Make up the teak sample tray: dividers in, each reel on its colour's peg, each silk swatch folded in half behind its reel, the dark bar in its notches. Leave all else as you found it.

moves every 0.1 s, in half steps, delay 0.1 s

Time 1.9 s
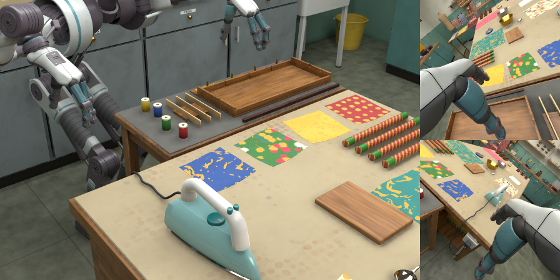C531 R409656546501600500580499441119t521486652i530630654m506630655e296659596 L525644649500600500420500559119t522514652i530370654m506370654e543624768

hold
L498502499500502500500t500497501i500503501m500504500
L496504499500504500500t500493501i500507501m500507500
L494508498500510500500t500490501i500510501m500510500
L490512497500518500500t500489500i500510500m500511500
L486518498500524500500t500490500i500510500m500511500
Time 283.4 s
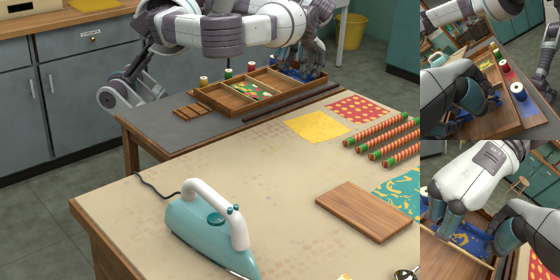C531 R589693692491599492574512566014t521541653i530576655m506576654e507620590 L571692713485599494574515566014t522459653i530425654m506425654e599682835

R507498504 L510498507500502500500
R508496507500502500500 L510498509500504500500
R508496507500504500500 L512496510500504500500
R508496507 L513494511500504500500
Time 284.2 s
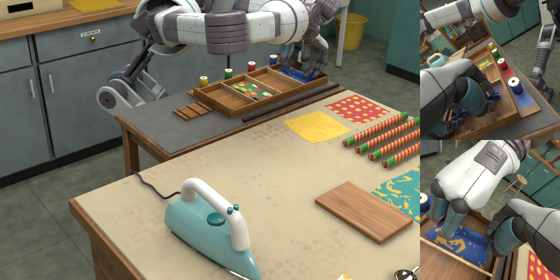C531 R592691694490599492577512563014t521541653i530576655m506574654e510618592 L575690716485599494576515563014t522459653i530425654m506425654e599681837

R509478499501502498500e498498499 L510478501503502499500
R509472490501502496500e489500495 L511472491503502497500
R510470480504502495500 L512468483504502495500
R511466470504502495500 L513464473504502493500
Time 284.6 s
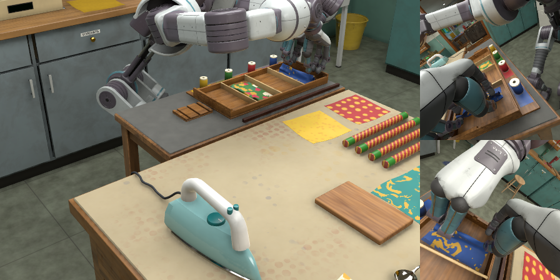C531 R594686694492599493578511562014t521541653i530576655m506576654e508617591 L577685716486599495577513562014t522459653i530425654m506425654e601677833

R513464464506500494500 L513464466505502491500
R513464464506500494500 L513466466505502491500
R513470466506502494500 L511470470504500493500e516464461
R509478478504502495500 L509478478502500494500
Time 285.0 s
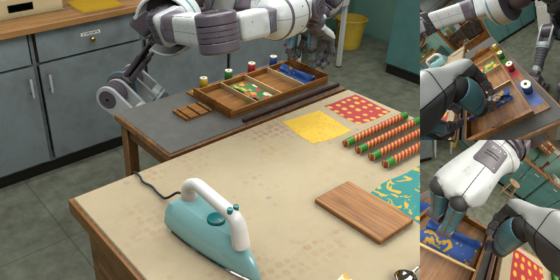C531 R597679687496600497579505561014t521541653i530576655m506576654e501618588 L580678710492600499579507561014t522459653i530425654m506425654e605670824

R504486487501500496500 L506486487501500496500
R502494494 L504494495
hold
hold
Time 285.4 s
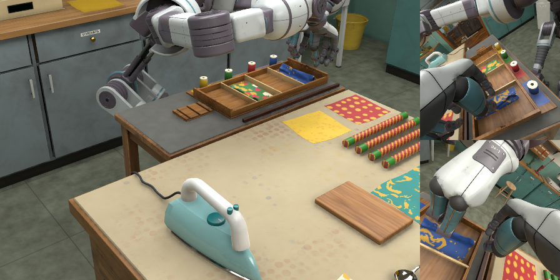C531 R598676684499600498579502561014t521541653i530576655m506576654e499618587 L581675707494600500579505561014t522459653i530425654m506425654e606668821

hold
R496504501t500502500i500498500m500499500 L496504501t500498500i500501500m500501500
R491508503t500505500i500495500m500495500 L489508501t500495500i500505500m500505500
R484516505i500495500 L482516505
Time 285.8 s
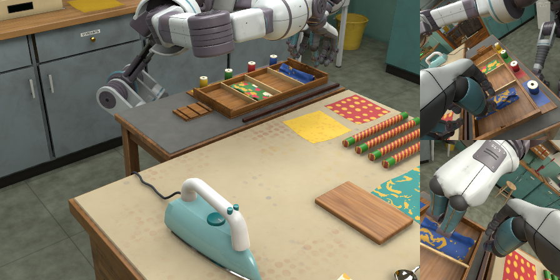C531 R597677684498600498579502561011t521543653i530574655m506574654e499618587 L581676707494600500579505561011t522457653i530426655m506426654e606669822

R474522509499498502500t500502500i500498500m500499500e492512493 L475522507499500502500t500497499i500501500m500501500
R468528509t501509497i500494498m500498499e490516493 L466528508499498502500t501491497i500505498m500502499
R465530512499498502500t500501500i500499500m500499500e493514496 L462532509499498504500t500498500i500501500m500501500
R465532512e491512495 L462532509t500495499i500504499m500503500
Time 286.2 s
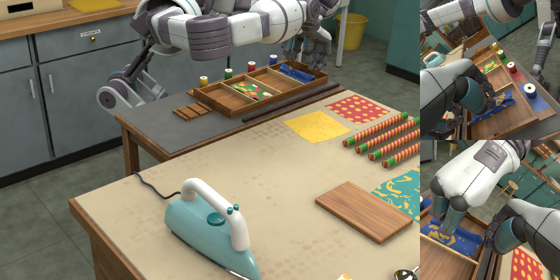C531 R591682686497600498578503562000t522549652i530568654m506571654e497621586 L574681709493600499578506562000t522450652i530431654m506429654e605673824

R465532512497498501500 L463532510499498504500t500492497i499506498m500503499
R470530507 L470530507t499504501i500499501m500500501
R477528505499500504500t500499500 L477528505m500499501
R484526503 L484526503499500502500t500506502m500498501
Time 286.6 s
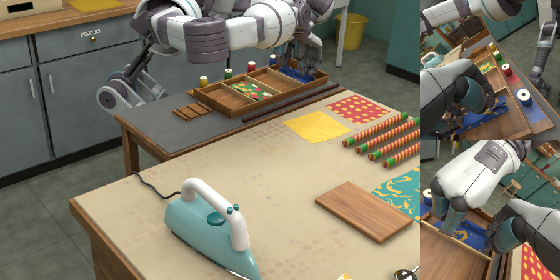C531 R585689688496600497578505563004t521546653i530570655m506571654e496622585 L568688710491600499577507563001t521452653i530431655m506430655e603677827

R491524503 L491522501
R496520501 L496520501
R500516500 L498516499
R500510500 L500512500
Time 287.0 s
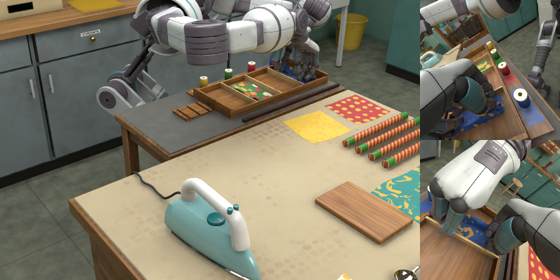C531 R584693688495600497578506562004t521546653i530570655m506571654e496624585 L566692710491600499577508563004t521454653i530430655m506430655e602680828

R500506500
L500504500e501494503
L500502500
R500500500
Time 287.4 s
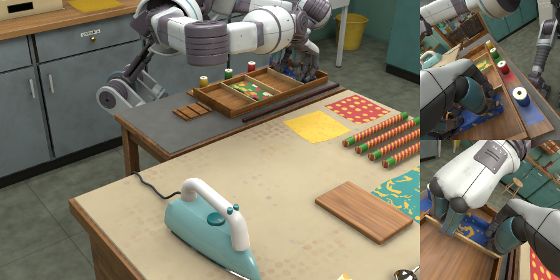C531 R584694688495600497578506562004t521546653i530570655m506571654e496624585 L567693710491600499577508563003t521454653i530430655m506431654e602679829

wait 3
R502500501 L502502501m500498501
R503500503 L503502503
R506500506 L505502504
R508500507 L508502507
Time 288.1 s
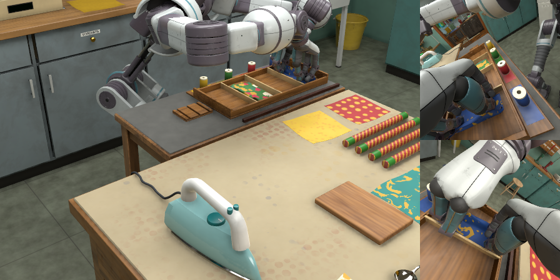C531 R584694689495600497578506562004t521546653i530570655m506571654e497624585 L567693711491600499577508563004t521454653i530430655m506429655e602679829

R512500508 L512500508
R513500511 L513500511
R513500511 L513500511m500501500
R513502511e517502505 L513500511
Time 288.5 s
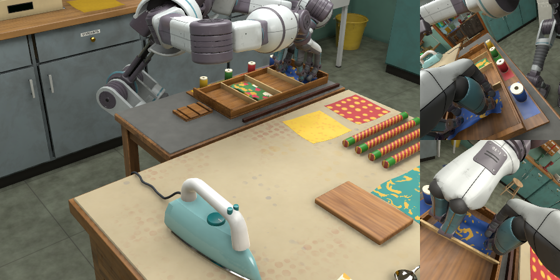C531 R587694691495600497578506562004t521546653i530570655m506571654e500623586 L570693713491600499577508563004t521454653i530430655m506429655e601680832

R512502510e517506505 L514500509
R512502510 L514500509
R514500509 L512500510
R514498509 L512500510
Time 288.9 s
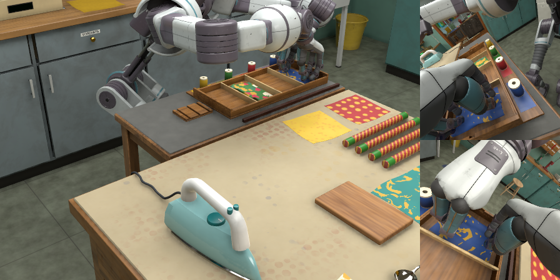C531 R589694693495600497578506562004t521546653i530570655m506571654e504623588 L572693715491600499577508563004t522454653i530430655m506430655e600679833

R513498511 L513500511
R513500511 L513500511
R512500510 L512500510
R510500507 L510500507
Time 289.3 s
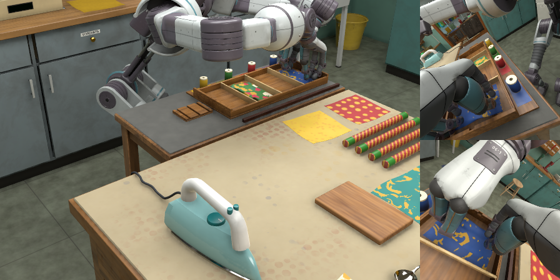C531 R592694695495600497578506562003t521546653i530570655m506568653e507622589 L575693717491600499577508563004t522454653i530430655m506430655e600679836

R508500507 L509500505
R507502504m499505502
Rm499506503 L503502503
Rm499508503
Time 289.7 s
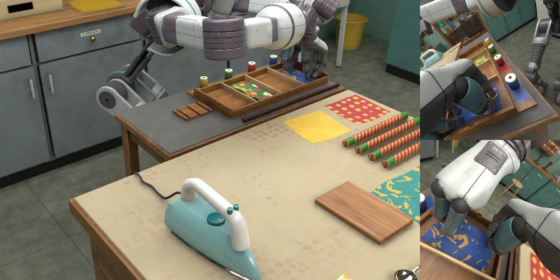C531 R593694696496600497578505562001t521546653i530570655m506565652e508622590 L576693718491600499577508563004t522454653i530430655m506430655e600679836

R504502501m499509503
Rm499510503
Rm499511504
hold
Rm500510504
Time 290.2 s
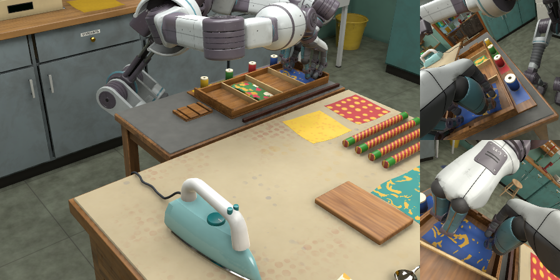C531 R593694696496600497578505562003t521546653i530570655m506568654e508622590 L576693718491600499577508563004t522454653i530430655m506430655e599679836

hold
Rm500509503
R502502501500498500500m500509502 L500500500
R502502501501498498500 L500500500503500499500
R499502497504500495500 L498498499506502494500
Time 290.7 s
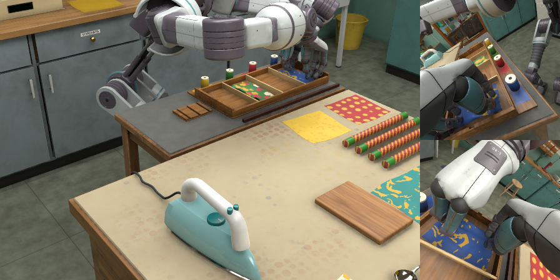C531 R593694696497600497578504563005t521546653i530570655m506572655e508622589 L576693718491600499577508563004t522454653i530430655m506430655e600679836

R495500496507502492500m499506502 L496498499507502490500
R492500493510502488500 L492496498508502488500
R490500493511502487500m499501501 L492498498511504487500
R492502493511502487500m500495498 L492500498511504487500
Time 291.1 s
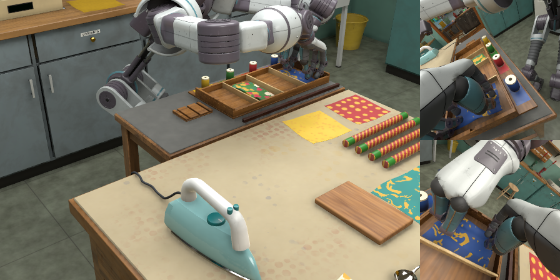C531 R592694695503600502579496562008t521546653i530570655m505578657e501625586 L575693718498600504578499562004t522454653i530430655m506430655e602675832

R492504493510502488500m501493498 L493502496511502487500
R495504496509500490500 L497504497507500490500
R497504497506500494500 L499504497506500494500
R498506499503500497500 L498504499
